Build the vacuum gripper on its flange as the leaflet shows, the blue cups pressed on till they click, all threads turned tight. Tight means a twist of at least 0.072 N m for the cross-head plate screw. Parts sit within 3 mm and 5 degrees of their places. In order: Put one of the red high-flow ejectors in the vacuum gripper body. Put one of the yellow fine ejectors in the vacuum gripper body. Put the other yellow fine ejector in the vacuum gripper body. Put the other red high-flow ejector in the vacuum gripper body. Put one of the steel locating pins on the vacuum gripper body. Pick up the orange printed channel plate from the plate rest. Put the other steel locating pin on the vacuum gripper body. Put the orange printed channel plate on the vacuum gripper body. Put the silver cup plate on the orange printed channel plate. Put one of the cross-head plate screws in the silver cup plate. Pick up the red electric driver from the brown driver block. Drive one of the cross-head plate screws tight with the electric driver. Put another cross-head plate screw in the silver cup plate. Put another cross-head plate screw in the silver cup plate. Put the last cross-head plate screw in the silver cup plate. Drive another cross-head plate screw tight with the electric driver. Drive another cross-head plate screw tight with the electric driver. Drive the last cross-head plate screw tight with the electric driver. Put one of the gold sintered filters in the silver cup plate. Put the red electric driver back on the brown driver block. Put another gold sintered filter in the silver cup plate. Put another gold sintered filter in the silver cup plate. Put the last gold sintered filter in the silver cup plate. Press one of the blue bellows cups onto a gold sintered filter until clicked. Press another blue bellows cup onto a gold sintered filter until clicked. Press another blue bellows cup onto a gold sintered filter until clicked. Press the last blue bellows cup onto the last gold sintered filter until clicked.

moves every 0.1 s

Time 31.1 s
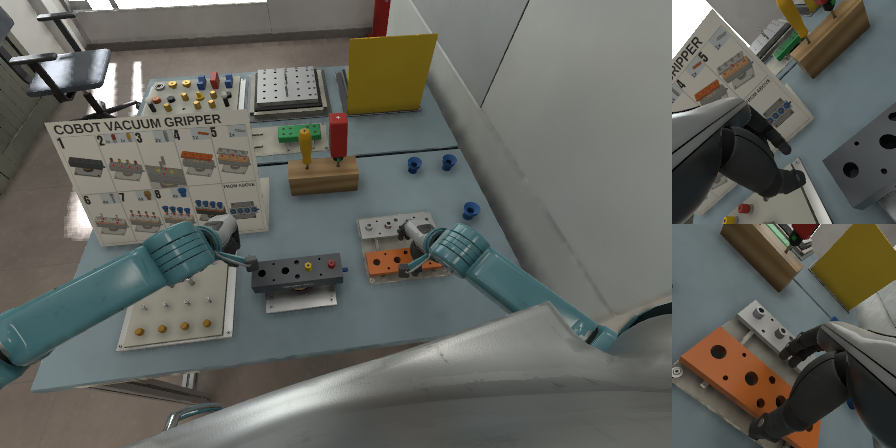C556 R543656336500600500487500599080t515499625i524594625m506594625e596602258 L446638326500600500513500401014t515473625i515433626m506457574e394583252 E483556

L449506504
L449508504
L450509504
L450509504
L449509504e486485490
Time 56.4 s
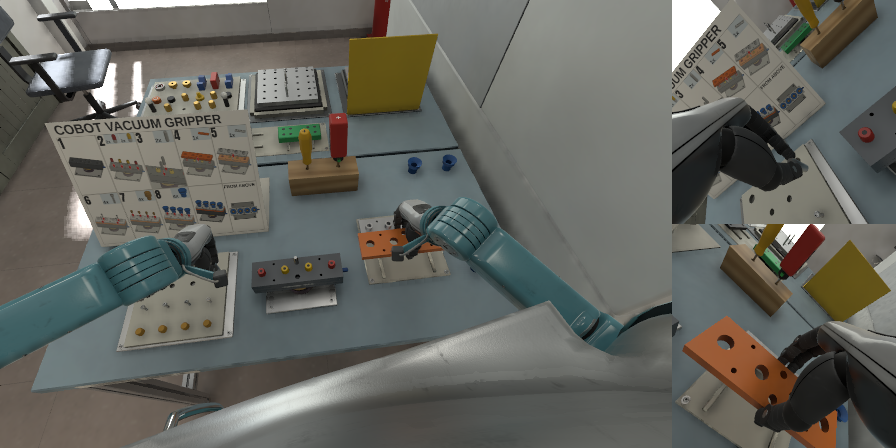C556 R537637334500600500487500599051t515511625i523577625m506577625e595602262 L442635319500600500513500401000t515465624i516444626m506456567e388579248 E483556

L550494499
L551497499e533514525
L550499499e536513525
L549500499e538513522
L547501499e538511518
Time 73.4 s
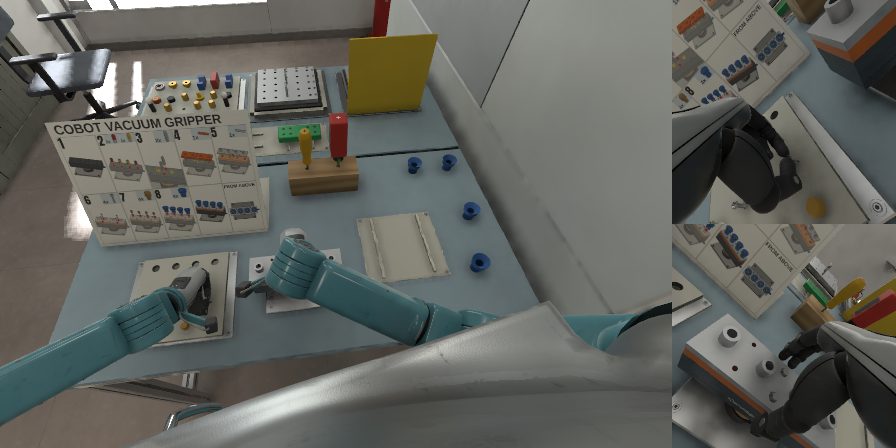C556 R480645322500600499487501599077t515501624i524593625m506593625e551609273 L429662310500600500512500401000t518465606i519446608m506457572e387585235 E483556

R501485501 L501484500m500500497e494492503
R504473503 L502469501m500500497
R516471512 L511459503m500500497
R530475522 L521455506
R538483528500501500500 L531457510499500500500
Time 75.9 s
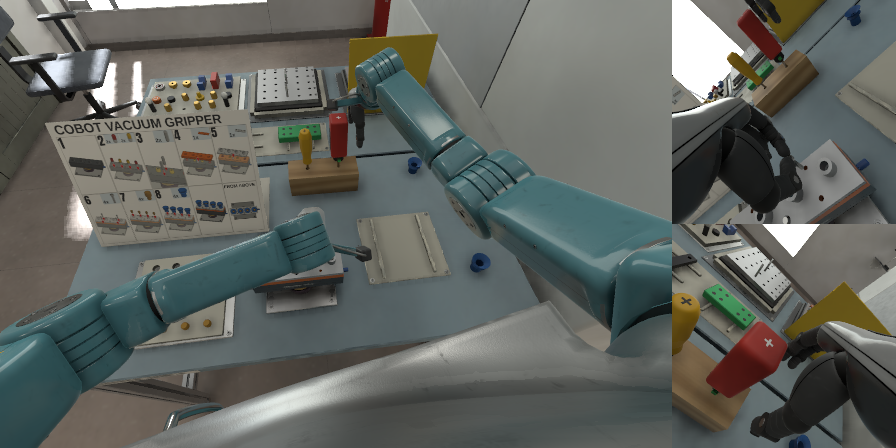C556 R513622403500600499490501599075t515502624i524592625m506592625e552579316 L490637329500600500513500401000t518465606i519447608m507457567e428588271 E483556

hold
L500501501
L500503502
L500503502
L500503501
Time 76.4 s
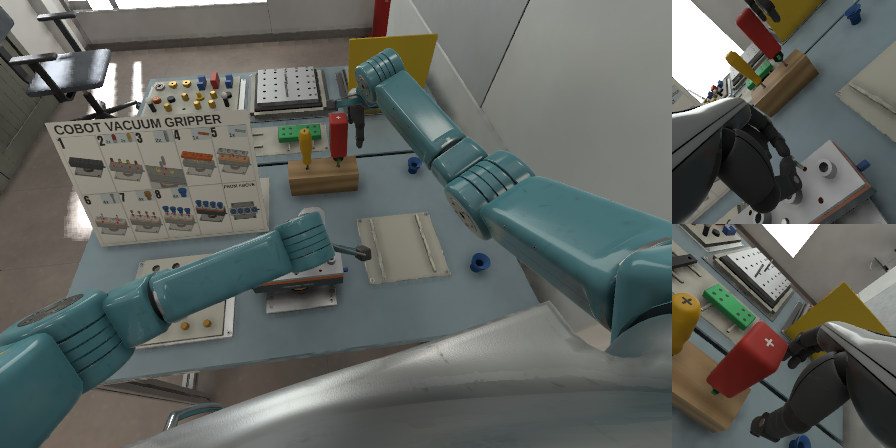C556 R513622402500600500490500599075t515502624i524592625m506592625e552579316 L490637330500600500513500401000t518465606i519447608m507457567e428588271 E483556

L500503500
L500503500
L500503500
L500503500
L500503500
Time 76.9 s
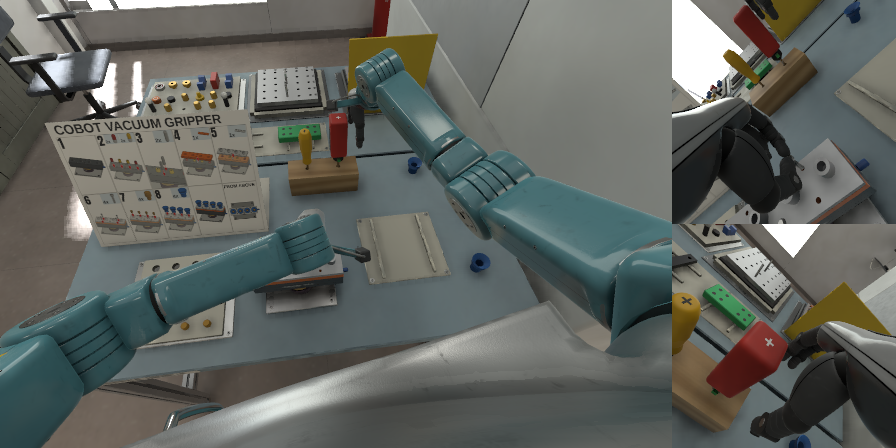C556 R513622402500600500490500599075t515502624i524592625m506592625e552579316 L490639330500600500513500401000t518465606i519447608m507457567e428589270 E483556

L500502499
L500501499
hold
hold
L499503499
L499506499
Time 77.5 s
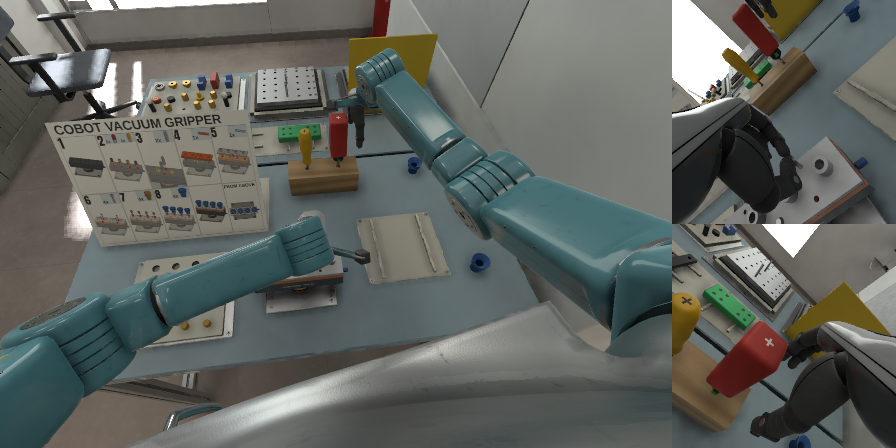C556 R513622402500600500490500599075t515502624i524592625m506592625e552579316 L490640329500600500513500401000t518465606i519447608m507457567e428589270 E483556

L499508499
L500508499
L499508499
hold
hold
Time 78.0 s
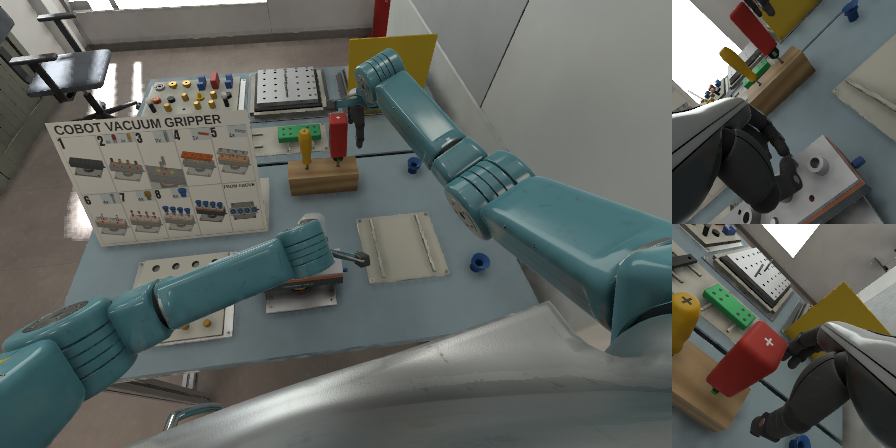C556 R513622402500600500490500599075t515502624i524592625m506592625e552579316 L490642330501600500512500401000t518465605i520446608m507457567e428590269 E483556

L497503499
L498500499
L498500502
L499500504
L499500504
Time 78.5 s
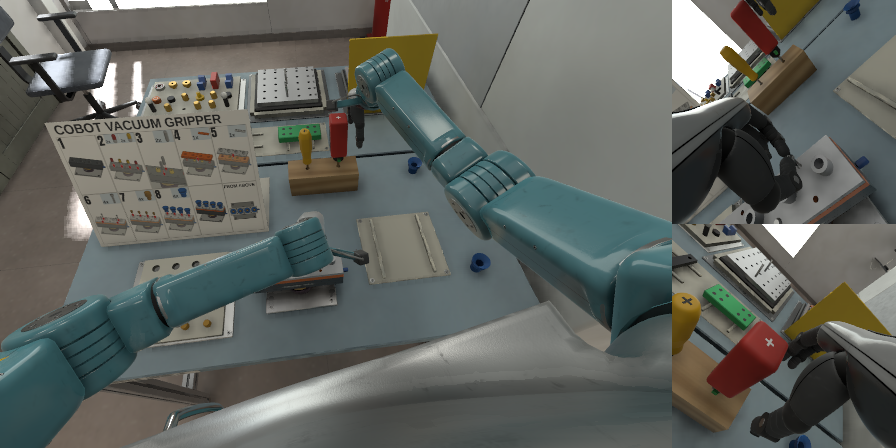C556 R513622402500600500490500599075t515502624i524592625m506592625e552579316 L490641330500600500513500401000t518465606i519446608m507457567e428589270 E483556

hold
L500501498
L501501496t500498500m500499499
L501502497m500499500
L500503499i500502498
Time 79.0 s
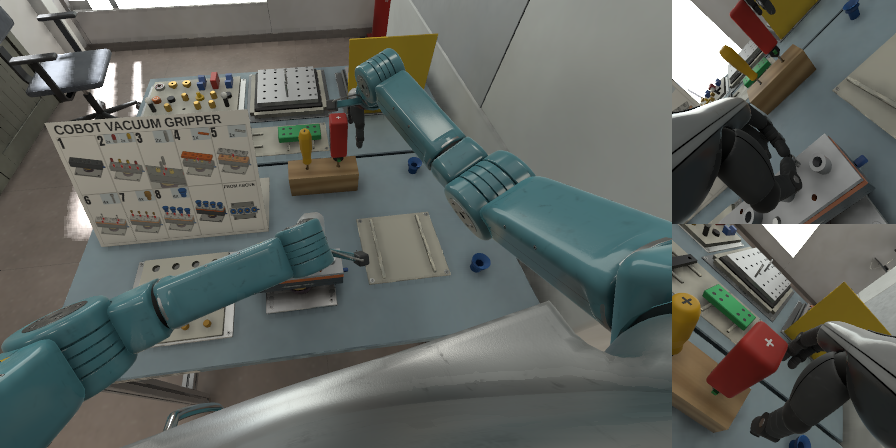C556 R513622402500600500490500599075t515502624i524592625m506592625e552579316 L490642330500600500513500401000t518465606i519447608m507456567e428590269 E483556

L500503500m500500501
hold
hold
hold
L500503500
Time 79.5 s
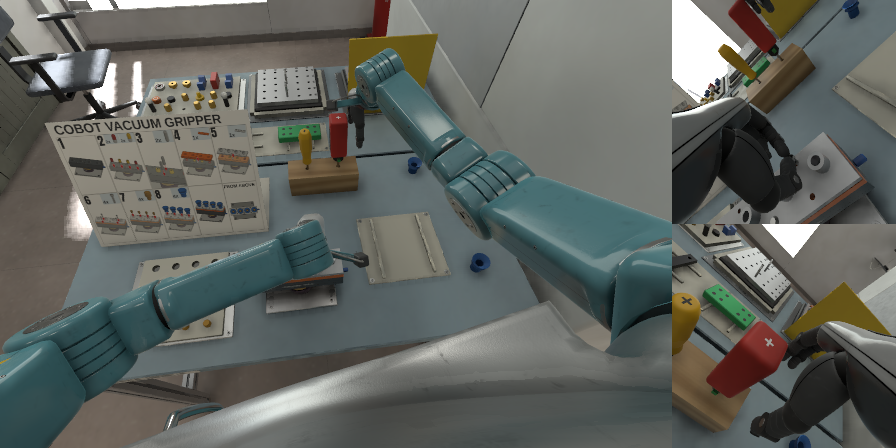C556 R513622402500600500490500599075t515502624i524592625m506592625e552579316 L490642330500600500513500401000t518465607i519447608m507456568e429590269 E483556

L500505500
L500504500
hold
hold
R492503501t500504500i500498500m500497500 L500501501t500498499
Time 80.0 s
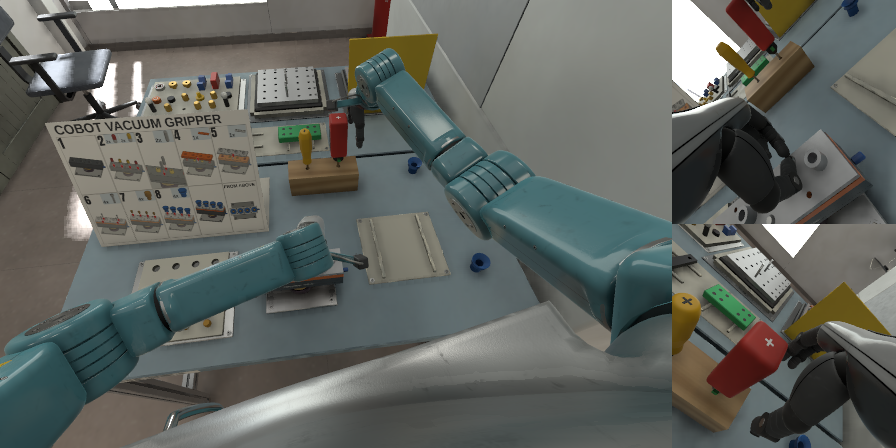C556 R513622402500600500490500599075t515502624i524592625m506592625e552579316 L490644329500600500513500401000t518466607i519447607m507456568e429590269 E483556

R484505500500499500500t500506500i500495500m500495500 Lt500499500i500501500
R479506499t500506500m500495500 Lt500501500i500499500
R480507498t500505500i500495500m500495500 Li500498500
R484506498t500505500i500495500m500495500 Lt500502500i499497500
R488504499t500505500i500495500m500495500 Lt500503500i499497500
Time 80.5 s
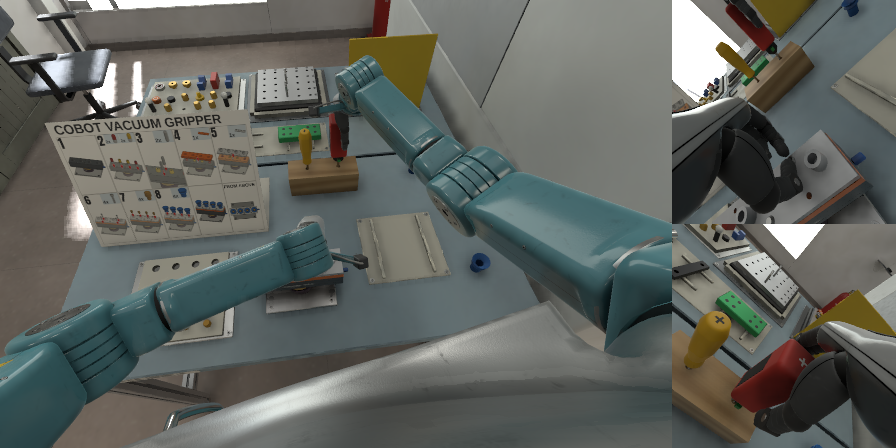C556 R504625402500600500489500599060t515510624i524584625m506584625e545577316 L490644330500600500513500401002t518467607i519445607m507456568e429590269 E483556

R493502500t500505500i500495500m500495500 L500498500t500506501i499493500m500500501
Rt500504500i500495500m500495500 L500493500t500503499i499493500m500500502
Rt500504500i500495500m500495500 L498482499t500500499m500500502e494493506
R500501500t500504500i500495500m500495500 L494473498t500498499m500500502
Rt500504500i500495500m500495500 L478476494t500498500m500500502
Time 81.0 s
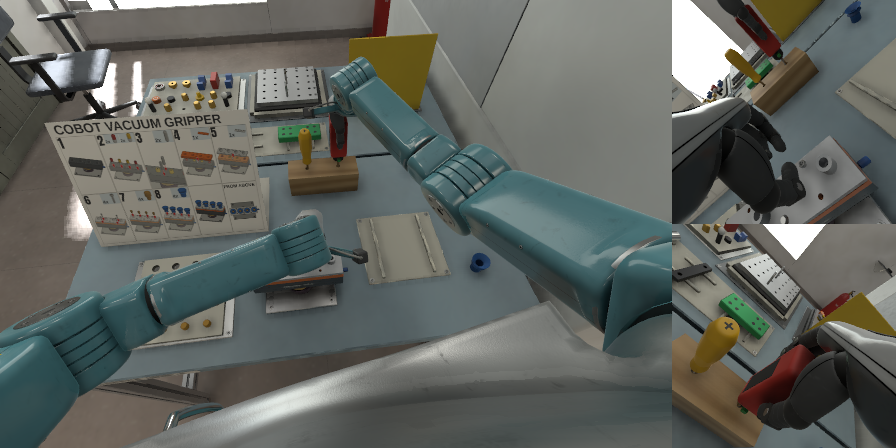C556 R502625402500600500489500599045t515516624i524577626m506576625e543577316 L489637329500600500513500401009t518470606i518438607m507456570e426588270 E483556

Rt500504500i500495500m500495500 L461485489m500500502
Rt500499500i500495500m500495500 L452493486i500499500m500500502e455495483
Ri500495500m500495500 L450498485m500500502e455493479
Rt500508499i499497499m500497499 L450500486m500500502e457492475
R500499500t502526494i499491497m500491496 L450501486e459490473
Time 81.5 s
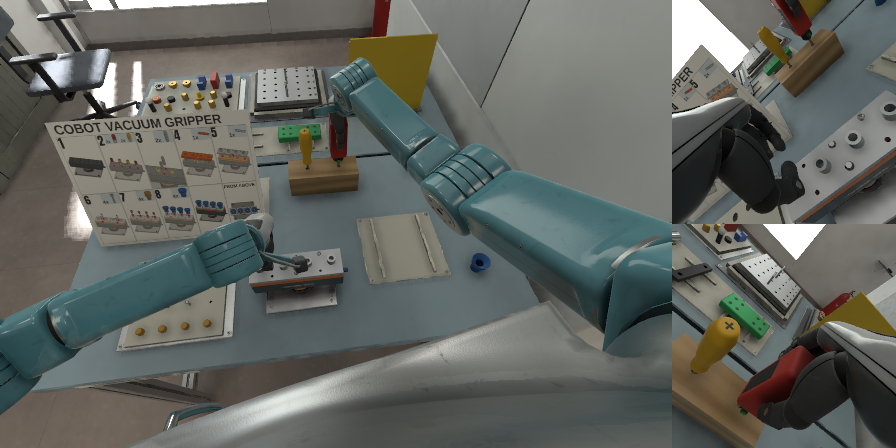C556 R502626402500600500489500599039t515516624i524570625m506570626e543577316 L465633322500600500513500401008t518469606i518437607m507456573e404585260 E483556

R500495499t504541487i498484495m500485493 L450504485m500500501e461489471
R500488500t504542484i498480494m499481492 L451507485e464488469
R500477500t504541484i497479494m499479492 L453513486e469488467
R500465500t504541484i497478494 L454519487e474489468
R500456500 L455525487e479491469
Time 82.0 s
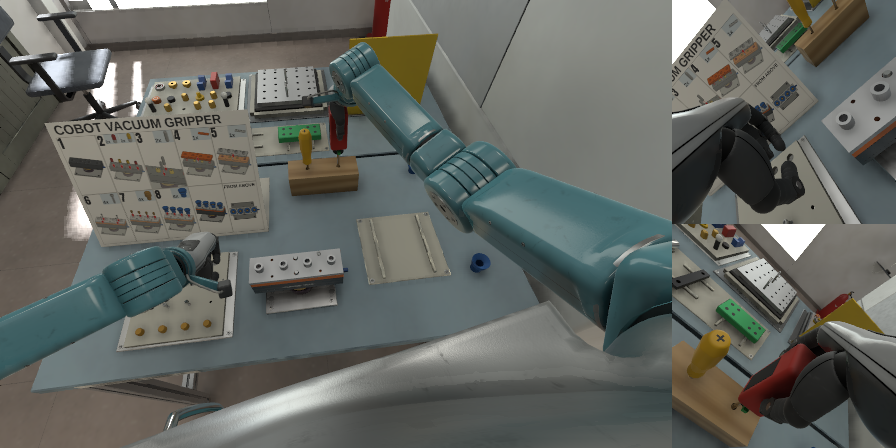C556 R502617401500600500489500599035t515521624i524571625m507571625e545575317 L439638315500600500513500401008t518469606i518436607m507456574e386579244 E483556

R501451499 L457528487e483492472
R505452490500499500500 L460530488e488493476
R510459479500498500500 L464532489
R516475467500497500500 L475532492
R521489459500496500500 L486529496
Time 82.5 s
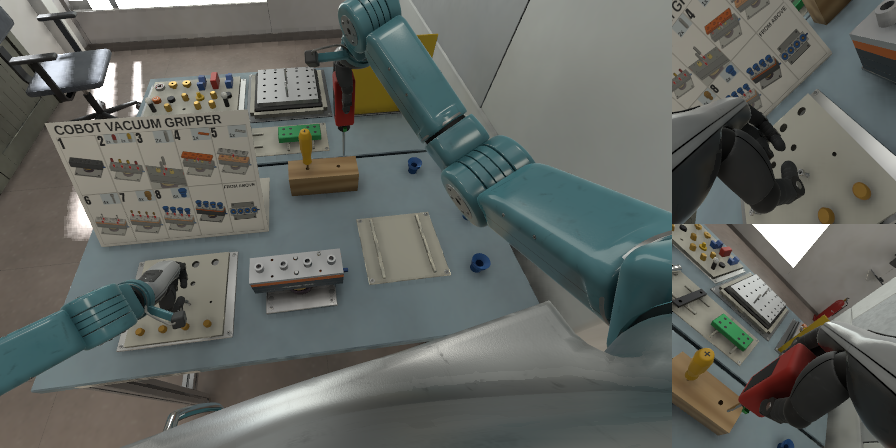C556 R506596394500600501486499599035t515520624i524571626m507571625e552576317 L419655309500600499512499401008t518469606i518436607m507456574e380577232 E483556

R523497454499496500500 L495522498
R523498453499496500500e533522482 L499515499
R522499453499496500500 L500507500
R522499453499496500500
R522499453498496500500
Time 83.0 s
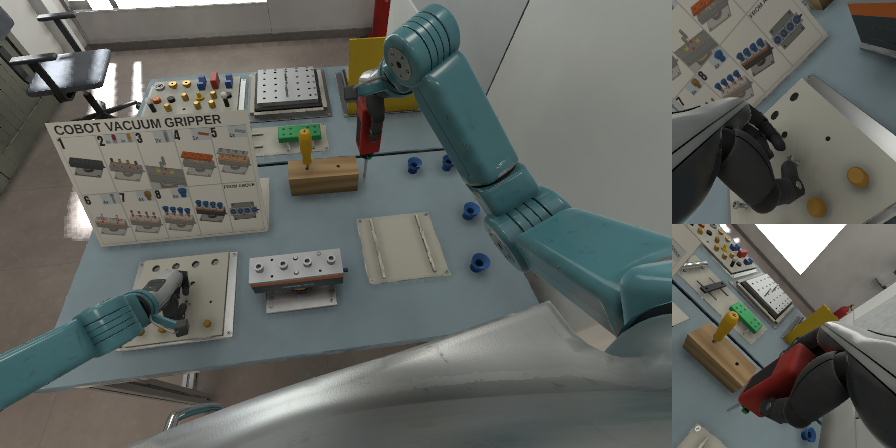C556 R518594369499600501479498598035t515520624i524571626m507571625e569589307 L418662308500600500513500401008t518469606i518436607m507456574e382580232 E483556

R521500455498496500500
R518500462499497499500
R514500470499498499500
R508500483
R503500494
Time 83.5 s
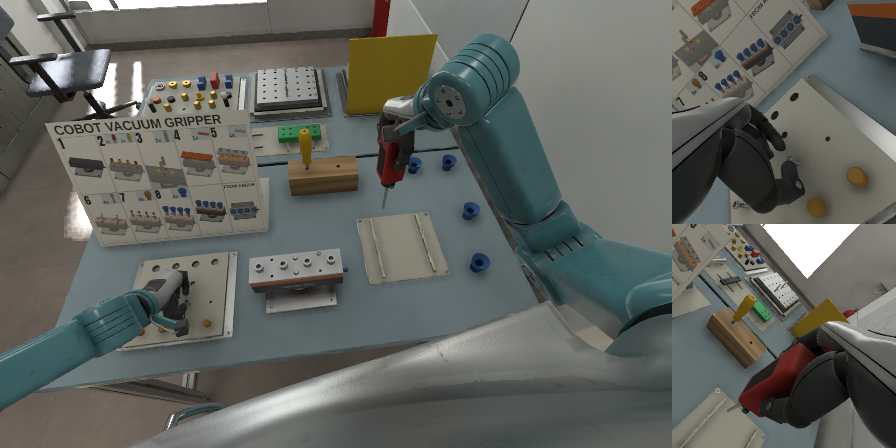C556 R526594351500600501474499597035t515520624i524571626m507571625e579594298 L418662308500600500513500401008t518469606i518436607m507456574e382580232 E483556

hold
hold
L501501500t500495500i500505500
L501502501
Li501505500
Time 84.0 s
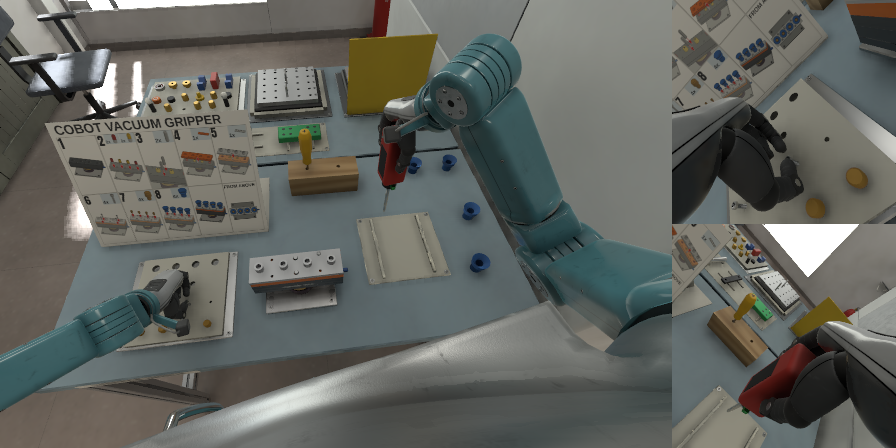C556 R526594351500600500474500597035t515520624i524571626m507571625e579594298 L418662309500600500513500401003t518466606i518440608m507456574e383580232 E483556

Li501505500
Lt500499500i501505500
Lt500499500i500505500
Li500505500
L500498500t500500499i500501499
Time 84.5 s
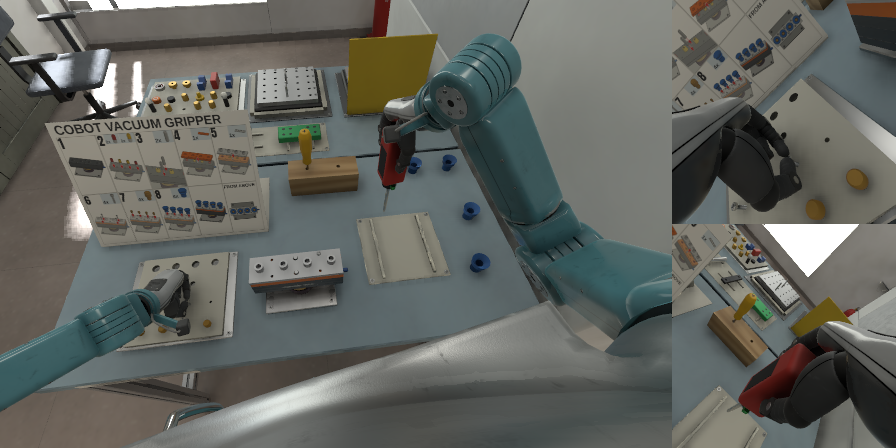C556 R526594351500600500474500597035t515520624i524571626m507571625e579594298 L418662309500600500513500401000t517465607i519446608m507456574e383580232 E483556

L500486500t500498498i500501498m500500497
L502471500
L513462502t501496498i501503499m500500497
L525460503m500500497e497492510
L536465505500500500500m500500497e504499518
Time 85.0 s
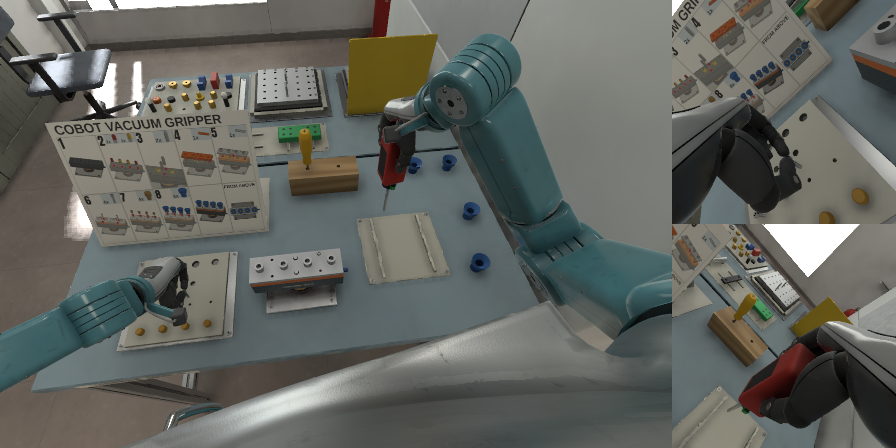C556 R526594351500600500474500597035t515520624i524571626m507571625e579594298 L424647310500600500513500401000t518465606i519446608m507456570e380576233 E483556

L542470507m500500497e511506524
L546474507e517511527
L547476507e522512530
L548482507e527514531
L550488507e532516532
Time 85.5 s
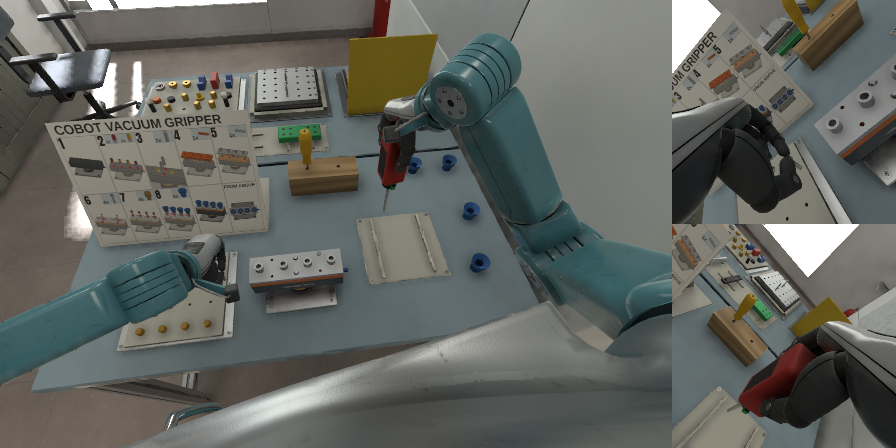C556 R526594351500600500474500597035t515520624i524571626m507571625e579593298 L448634313500600500513500401000t518464606i519446608m507456567e390581247 E483556

L552495507e537516531
L553498507e541515529
L552499508e544513527
L552500508e545511524
L551500508e546508521
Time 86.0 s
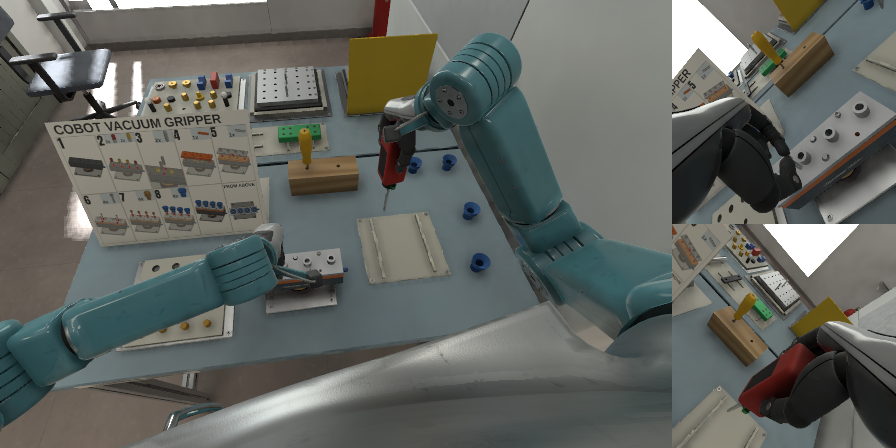C556 R526594351500600500474500597035t515520624i524571626m507571625e579593298 L476632317500600500513500401000t518464606i519446608m507456567e412588263 E483556

L548502506e544505517
L536509504
L521514502
L508511501
hold
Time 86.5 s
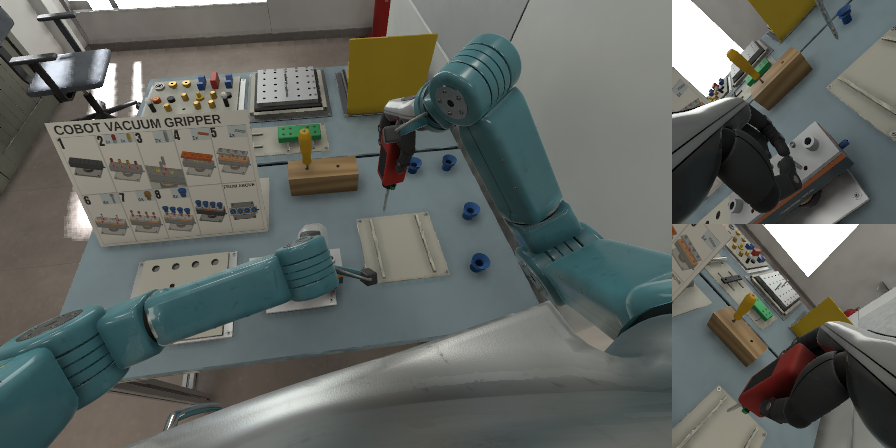C556 R526594351500600500474500597035t515520624i524571626m507571625e579593298 L492637320500600500513500401000t518464606i519446608m507456567e427591267 E483556

hold
hold
L500503501
L501505502
L501505501
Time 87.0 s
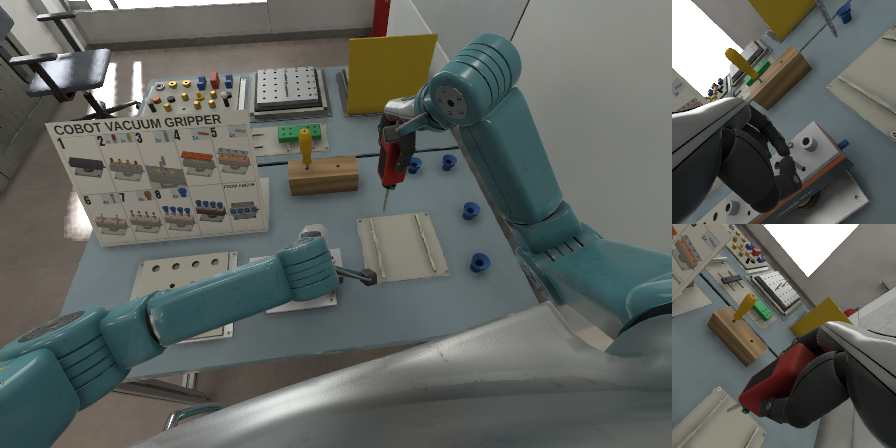C556 R526594351500600500474500597035t515520624i524571626m507571625e579593298 L492638320500600500513500401000t518464606i519446608m507456567e427591267 E483556

L501504500
L500503500
L500503500
L499503499t500497499i500504497m500500499
L499502499
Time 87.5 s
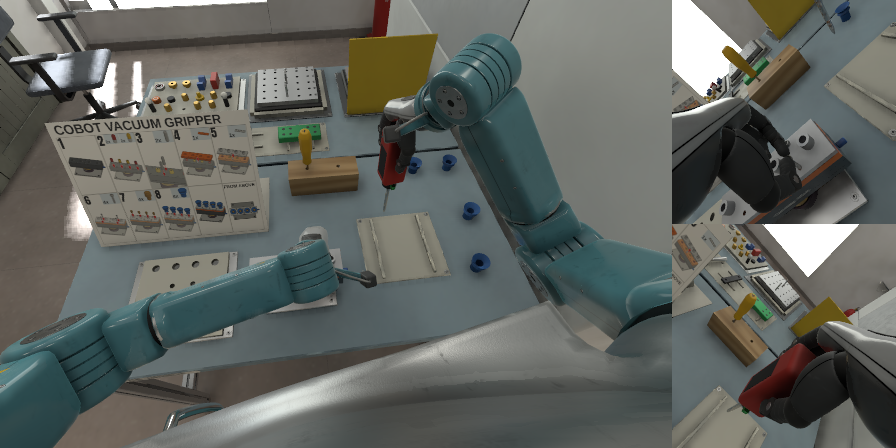C556 R526594351500600500474500597035t515520624i524571626m507571625e579593298 L492640320500600500513500401000t518465606i519446608m507456567e427592266 E483556

L500501499
hold
L500500500
hold
hold
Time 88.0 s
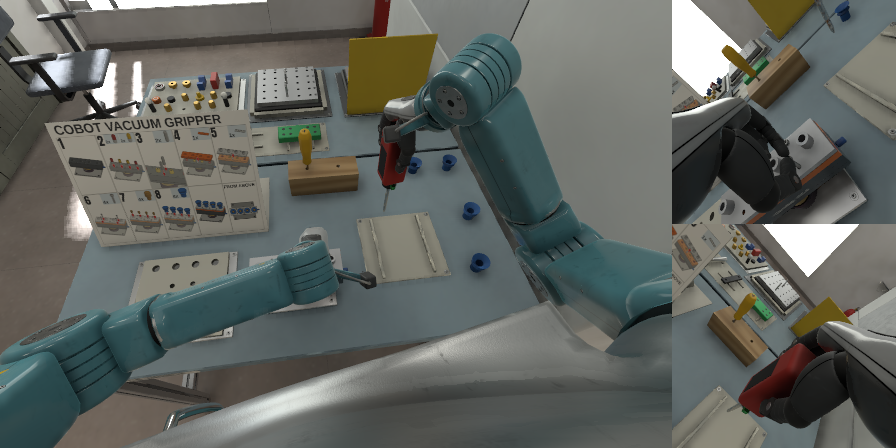C556 R526594351500600500474500597035t515520624i524571626m507571625e579593298 L492640320500600500513500401000t518465607i519446608m507456566e427592266 E483556

L499503499
L499506499
L499508499
L500509499
Rt505541484i498479493 L499509499
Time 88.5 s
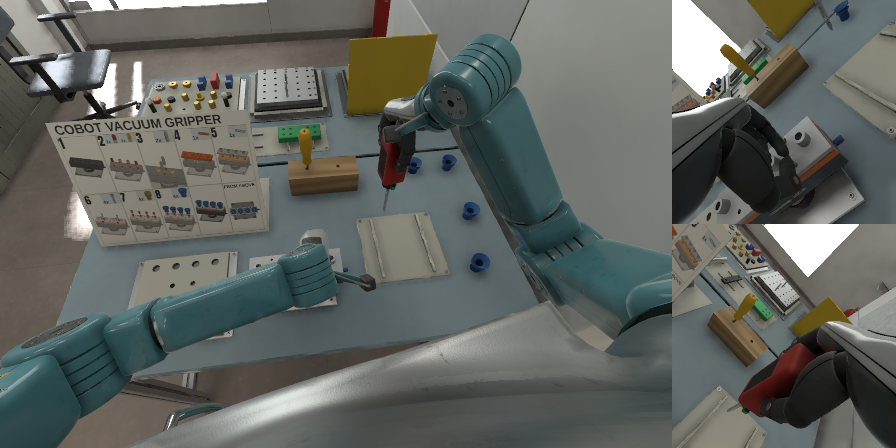C556 R526594351500600500474500597035t515520624i524571626m507571625e579594298 L492642320501600501512501401000t518465605i519446607m507456566e427593266 E483556

hold
hold
L497503500
L497500500
L498500502
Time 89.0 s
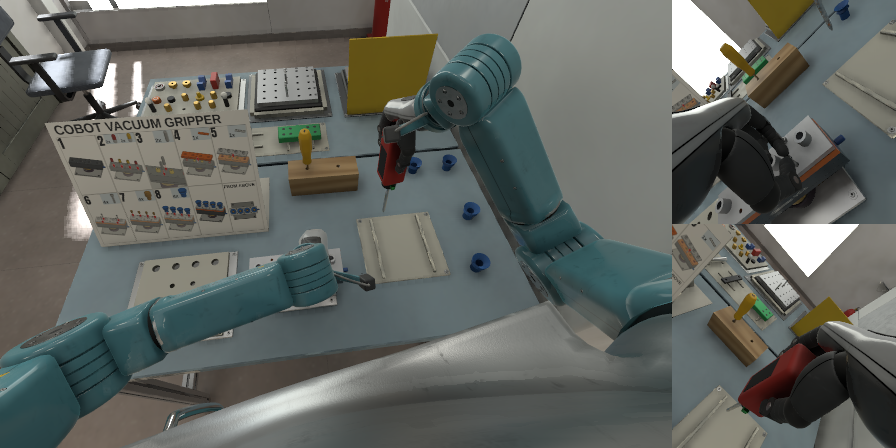C556 R526594351500600500474500597035t515520624i525570625m507571625e579594298 L492641320500600500513500401000t518465606i519446607m507456566e427593265 E483556

L499500505
hold
hold
L500501498t500498500i501504499
L500501497i501503499m500500501
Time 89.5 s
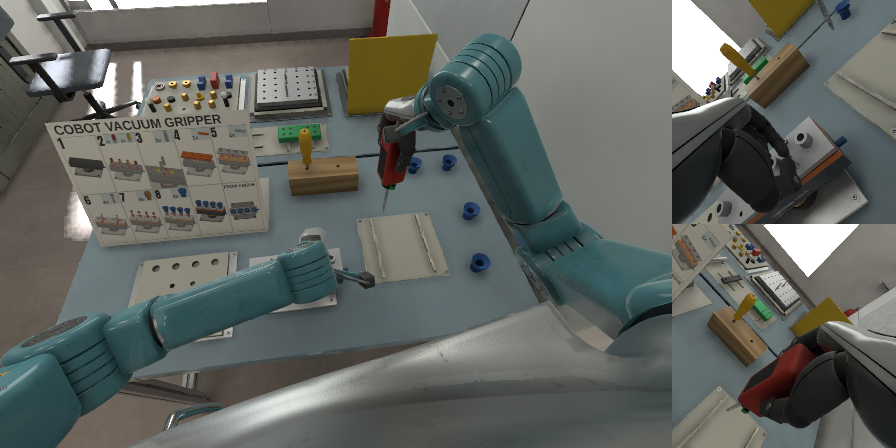C556 R526594351500600500474500597035t515520624i525570625m507571625e579593298 L491641320500600500513500401000t518465607i519446608m507456566e427593266 E483556

L500502497t500497499
L500503499
L500503500m500500501
Rt506541483
hold
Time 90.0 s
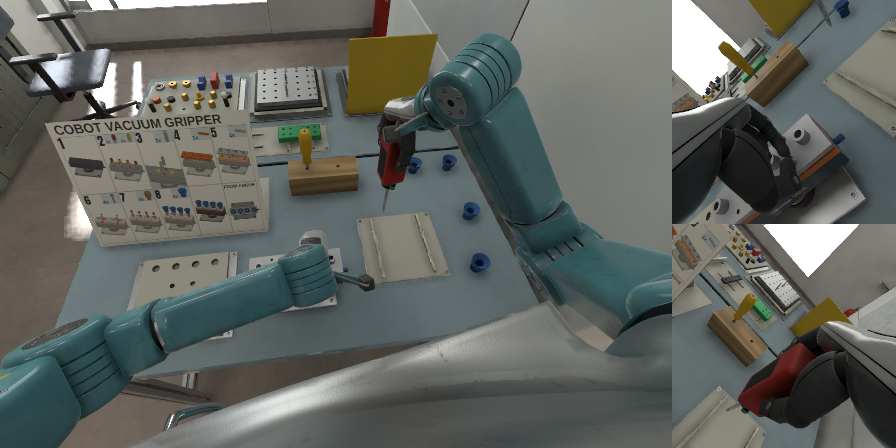C556 R526594351500600500474500597035t516520624i525571625m507571625e579593298 L491643320500600500513500401000t518465607i519447608m507456568e427593265 E483556

hold
L500503500e500498502
L500505500
L500504500
hold
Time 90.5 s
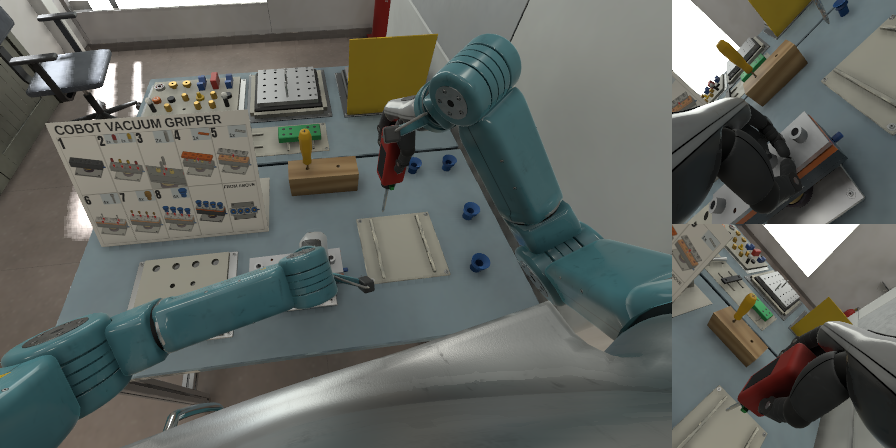C556 R526594351500600500474500597035t517521624i525571625m507571625e579594298 L491644320500600500513500401000t517466607i520447607m507456568e427593265 E483556

hold
Lt501497499
Lt500499500i500501500
L500502500t500501500i500499500
Li500498500
Lt500502500i500497500
L500500500t500503500i500497500
L500498500t500507501i499493500m500500501
L500493500t500504500i499492501m500500504
